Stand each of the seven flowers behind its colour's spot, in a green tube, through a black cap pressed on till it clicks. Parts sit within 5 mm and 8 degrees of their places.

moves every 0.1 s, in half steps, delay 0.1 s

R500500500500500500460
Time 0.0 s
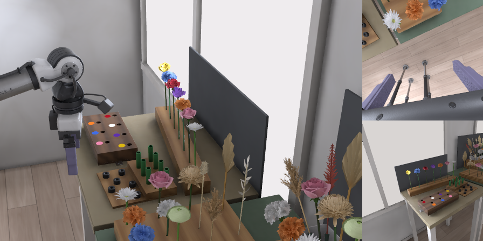C527 R438658507501600500514500401110e358621472

R497486506500500500460e504502500
R493466516500500500460e508498502
R483460539500500500460e513500502
R469468565500500500460e512494505
R461484587500500500460e518498504
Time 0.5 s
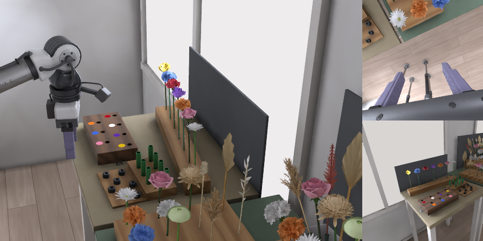C527 R435652512501600500514500401064e359621472

R459500600
R461514608501498502500e534500508
R467524610e543496513
R474532610e563506515
R483536610e577510519
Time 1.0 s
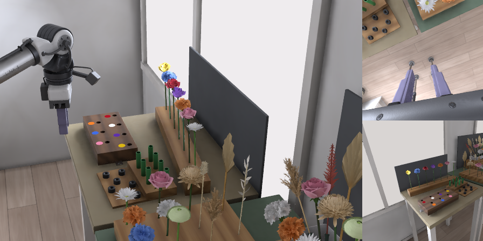C527 R426654538500600500514500401032e366620474

R491542608e581502531
R500544607e581492540
R508546605e597508547
R516548603e602514556
R525552600500498500500e605526563
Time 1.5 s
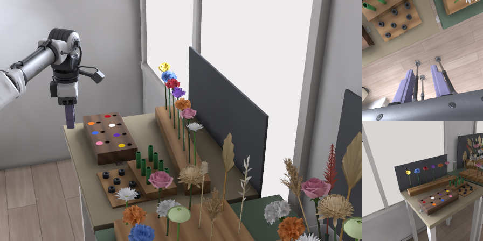C527 R425665566500600500515500401032e387620483

R533552598e602532569
R543552595e591528573
R552552590e575514578
R559552586
R565552581
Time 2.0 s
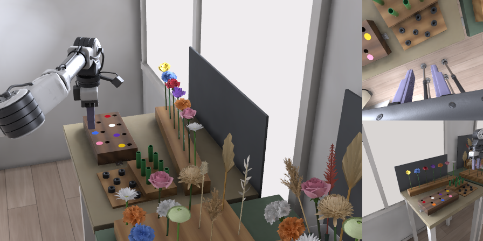C527 R436678590500600499515499401032e411626502

R574552576502498499500
R578550571e549528576
R582550567e543530574
R587550562e538532573
R588552556e534534575
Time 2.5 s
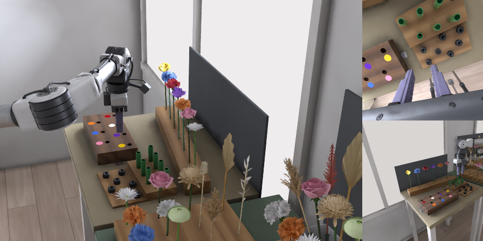C527 R454691609499600500516500401032e426633522

R588552552e529536573
R575548541e522534561
R556542526
R532528512
R515512503
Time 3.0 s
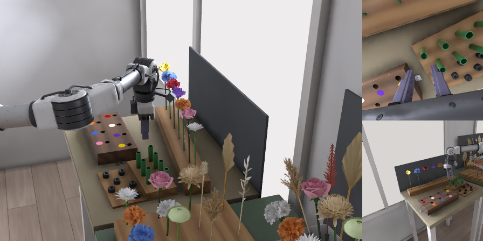C527 R472703620499600500516500401032e432641539

hold
hold
R501500497
hold
hold
hold
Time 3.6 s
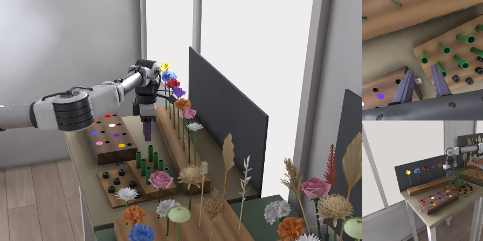C527 R473704620500600500516500401032e433643540

hold
R507518496500500500495
R512538493502500499500
R514554492502500499495
R512558493500500500495e504524503
R507550496
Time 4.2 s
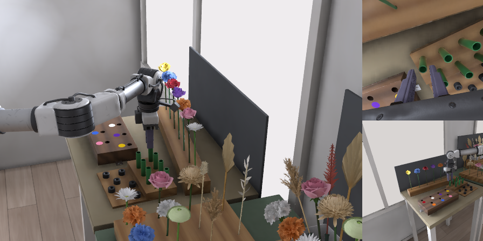C527 R475712619500600501516501401027e433647539

R502538499
R500522500501500497495
R500508500499500498495
R500500500500500500500
R500498500500500500495
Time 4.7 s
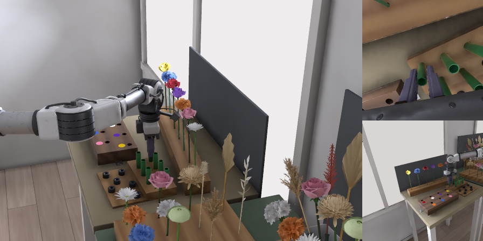C527 R476719619501600500516500401018e434650539

hold
R500500500500500500495
hold
R500500500500500500495
hold
R500500500500500500504
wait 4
R499498503
hold
hold
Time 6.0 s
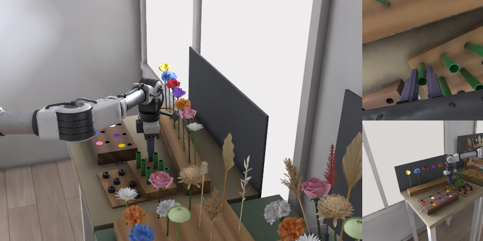C527 R476719619501600501516501401015e434650540

hold
R500478500
R498454501
R494442510
R487446526e499470519
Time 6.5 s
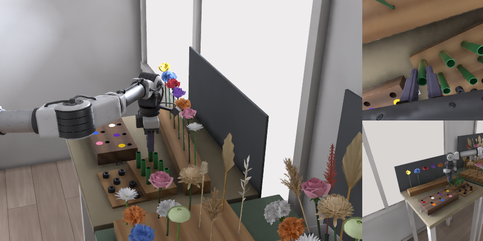C527 R475713619501600501516501401015e433648539

R474460553e502472540
R461472579
R453484592
R450488596
R449492599e498496579
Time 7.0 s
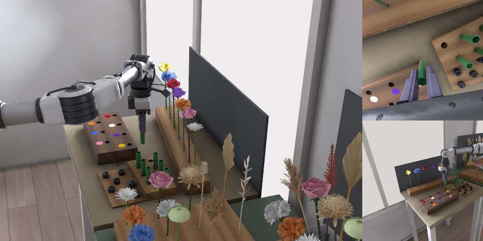C527 R467704636500600500516500401015e434643550

R449494601e493494584
R449496601e489498584
R448498600e485502586
R449500599e480504589
R449500599e476508593
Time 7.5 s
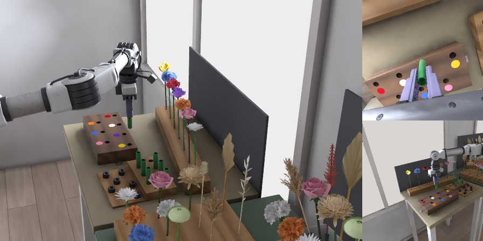C527 R453703662500600501516500401015e432643572

R448500600e469506593
R449500599e464510595
R451504598e456510590
R454508591e452514588
R463510573e457514572
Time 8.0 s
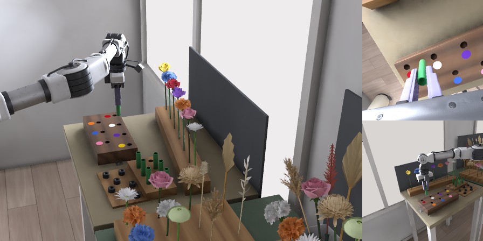C527 R441704687500600500516500401015e423645597

R474512548e469510547
R488508525
hold
hold
hold
R500510500500502500500
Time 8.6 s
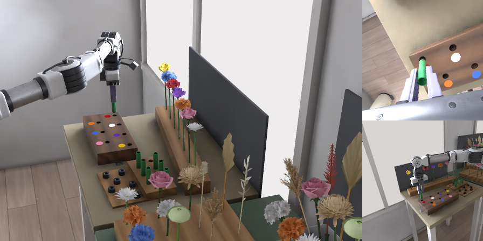C527 R436706696500600501516501401015e416647608

R500520500
R500528500
R502528499
R502534499
R500540500
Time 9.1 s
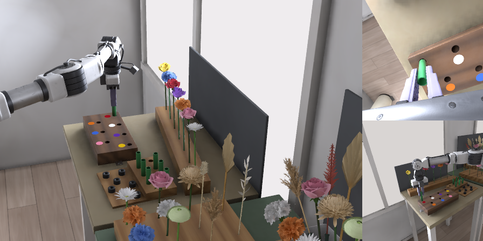C527 R436711696500600501515501401015e416650608

R498546501
R500542500
R499526498
R500510500
R500510500
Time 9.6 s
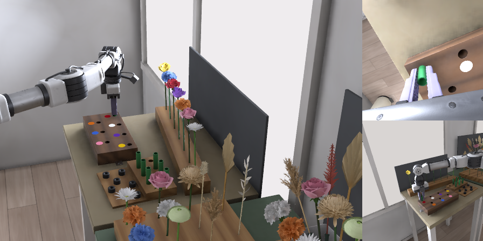C527 R436719696500600501515501401015e417655608

hold
R500510500500500500517
hold
hold
hold
hold
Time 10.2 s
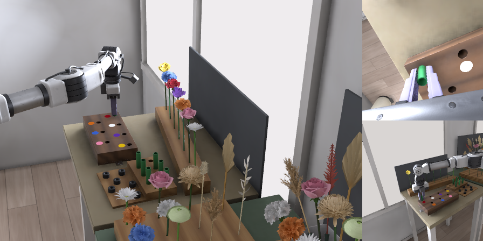C527 R436720696500600501515501401023e417655608

hold
hold
hold
hold
hold
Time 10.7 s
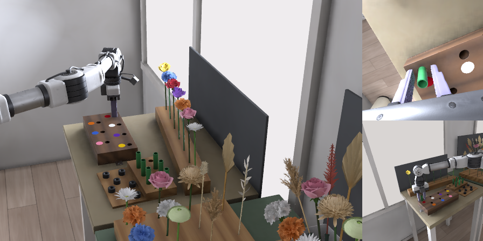C527 R436720696500600501515501401032e417655608

hold
hold
hold
R500474500
R502446499e499466498
R503416496e500452496
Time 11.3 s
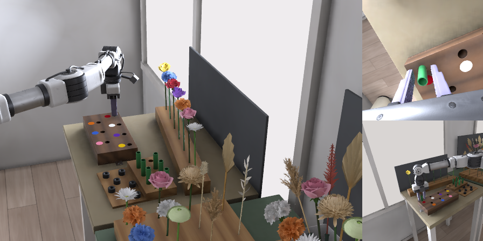C527 R436717696500600501515501401032e417655608

R503404489e501448490
R507402480e506450478
R513412465e514454467
R517438452e523464451
R521466438e532476439
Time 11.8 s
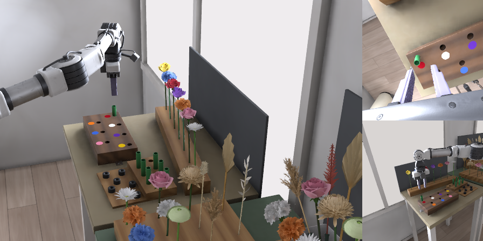C527 R438694691500600501515501401032e418642604

R527494421e541488421
R533510406e544494405
R535518398e540498398
R534520397e534502399
R534520399e527504403
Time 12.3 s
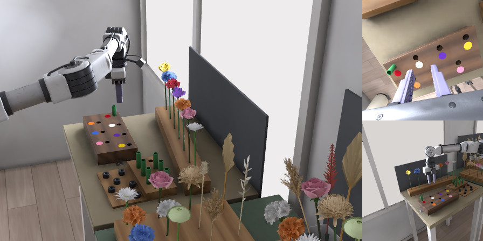C527 R446694669501600501515501401032e428638582

R535520398e520504404
R535518398e514502405
R534518397e509504404
R535518398e503506407
R535520398e499508411
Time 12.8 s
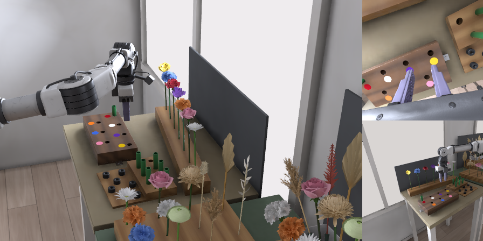C527 R455699643501600501515501401032e433639557

R535520398e494508410
R535520398e490506416
R533520402e487510418
R529522408e486510428
R523526430e488510449
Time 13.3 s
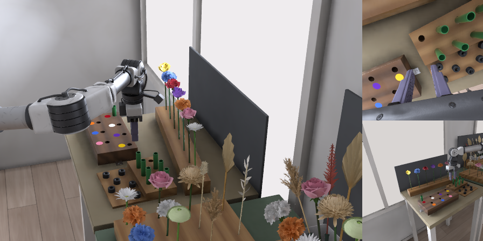C527 R463704619501600501515501401032e431641534

R516526455
R507518480
R503506494
hold
hold
R500524500500500500495
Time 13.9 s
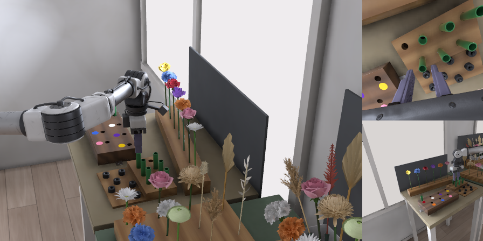C527 R466708609501600501515501401032e430644526

R500546500
R500556500499500503495
R501544502
R501526502500500500495
hold
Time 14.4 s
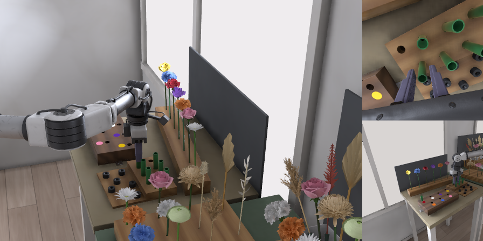C527 R467718609499600500515500401027e430649527

R499502498500500500495
R499500498
R500500500500500500495
hold
R500500500500500500495
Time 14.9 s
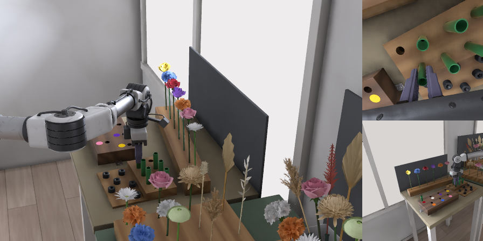C527 R467719609500600501515501401015e431650526

hold
R500500500500500500495
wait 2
R500478500e498480501
R498454501
R494442510
R486446524
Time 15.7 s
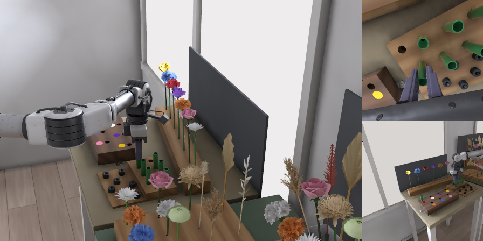C527 R467715609500600501515500401015e430647527

R471458548
R457472572e510480552
R448484588e512484564
R445488592e512490571
R444492593e510494577
